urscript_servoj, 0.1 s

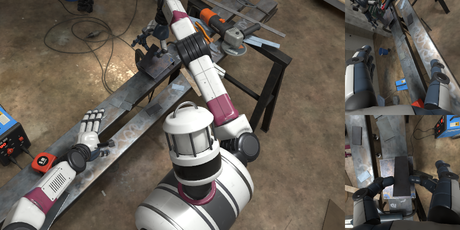R joints 130 15 -35 51 -137 88 140, 643 -436 99, -1 40 -92, 100 -3 -2, 28, tips 0 -26 129, 23 78 145, 0 20 131, -23 77 145. L joints 155 33 40 130 -9 -2 -26, 489 -5 172, 29 -76 -58, -60 33 -73, 126, tips 0 76 145, 23 -74 147, 0 -74 146, -23 -74 147. Torso joints 164. Camera 3 366 1288, 27 -45 -85, -77 -64 9
servoj([2.2695, 0.2581, -0.6141, 0.8850, -2.3967, 1.5350, 2.4464]) # right
rq_move(199) # right
set_thumb([0.000, -0.026, 0.129]) # right
set_index([0.023, 0.078, 0.145]) # right
set_middle([0.000, 0.020, 0.131]) # right
set_ring([-0.023, 0.077, 0.145]) # right
servoj([2.7057, 0.5739, 0.6935, 2.2642, -0.1522, -0.0340, -0.4461]) # left
rq_move(0) # left
set_thumb([0.000, 0.076, 0.145]) # left
set_index([0.023, -0.074, 0.147]) # left
set_middle([0.000, -0.074, 0.146]) # left
set_ring([-0.023, -0.074, 0.147]) # left
set_torso([0.164])

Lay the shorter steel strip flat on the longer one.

servoj([2.2732, 0.2922, -0.5958, 0.9098, -2.4176, 1.4653, 2.3792]) # right
rq_move(229) # right
set_thumb([0.000, -0.014, 0.123]) # right
set_index([0.023, 0.078, 0.146]) # right
set_middle([0.000, 0.002, 0.121]) # right
servoj([2.6996, 0.5742, 0.6936, 2.2624, -0.1536, -0.0340, -0.4476]) # left
set_thumb([0.000, 0.075, 0.145]) # left
set_index([0.023, -0.074, 0.146]) # left
set_ring([-0.023, -0.074, 0.146]) # left
set_torso([0.165])
